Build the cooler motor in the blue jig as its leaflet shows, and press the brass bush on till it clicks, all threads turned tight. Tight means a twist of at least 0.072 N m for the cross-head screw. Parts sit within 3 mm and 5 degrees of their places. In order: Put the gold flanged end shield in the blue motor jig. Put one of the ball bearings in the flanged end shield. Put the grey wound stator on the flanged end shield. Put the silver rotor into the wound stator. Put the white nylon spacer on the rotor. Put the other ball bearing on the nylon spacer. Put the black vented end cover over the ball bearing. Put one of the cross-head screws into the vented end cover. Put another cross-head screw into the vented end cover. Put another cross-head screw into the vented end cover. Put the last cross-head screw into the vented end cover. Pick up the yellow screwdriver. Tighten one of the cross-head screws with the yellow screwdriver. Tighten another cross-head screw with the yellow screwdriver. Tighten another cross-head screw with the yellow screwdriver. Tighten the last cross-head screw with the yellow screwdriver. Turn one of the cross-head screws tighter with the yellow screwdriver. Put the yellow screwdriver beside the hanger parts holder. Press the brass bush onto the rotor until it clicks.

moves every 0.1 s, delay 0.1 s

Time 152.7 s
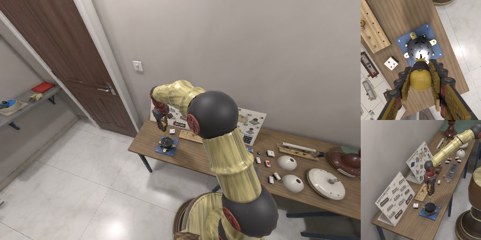C550 R472667372500600500442500419031e519550289

R491499495500447500500
R491500495500447501500
R491500495500446501500
R492501494501446501500
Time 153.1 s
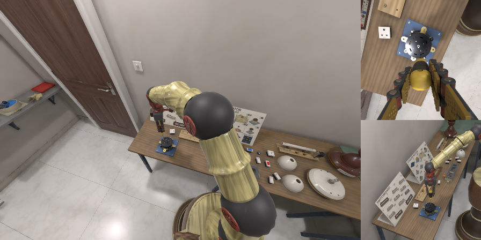C550 R468668370500600499520499402031e517551289

R492501494501447501500
R492502494500447501500
R492503495500447500500
R493504495500447500500
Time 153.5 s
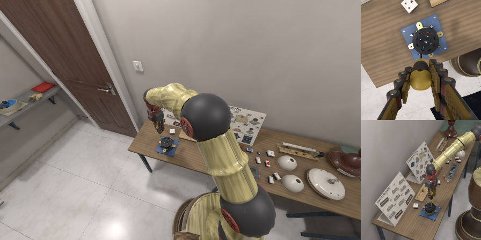C550 R464669368500600500585500447031e515552289

R495505495500450501500
R497505496500455501500
R499505497500468501500
R501506498500481501500
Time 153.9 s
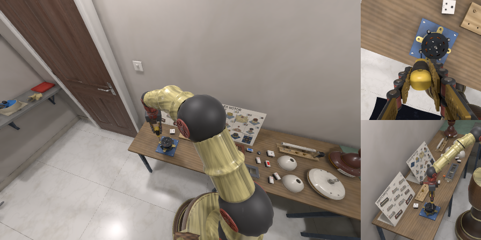C550 R461672367500600500598500520031e513553289

R502510498500491500500
R501513499
R500509499
R501503499
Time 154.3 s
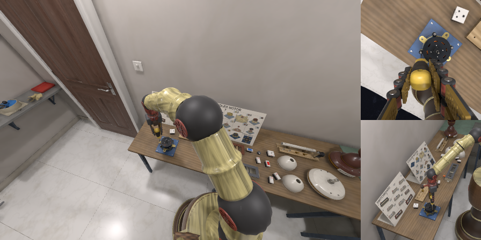C550 R461677367500600499593500537031e512555291

hold
hold
hold
hold
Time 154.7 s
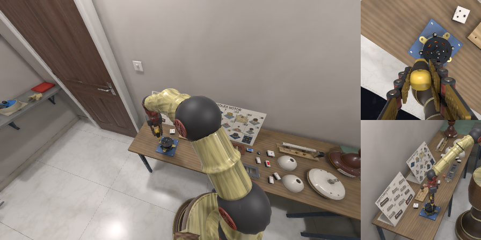C550 R461679367500600500593500537031e512555291

R500501499
R500503499
R501504499
R501503499
